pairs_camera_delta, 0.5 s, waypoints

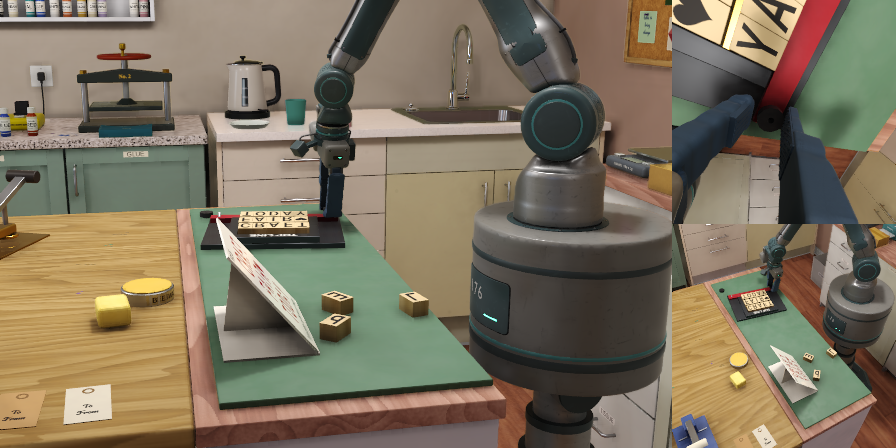R -15 -39 1708, -5 90 43, -21 -43 88, 33. Base. Camera 429, 0 -97 -24

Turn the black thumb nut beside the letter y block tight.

position x=-8 y=-1 z=-1 rotation rx=+0.0 ry=-30.4 rz=-7.6
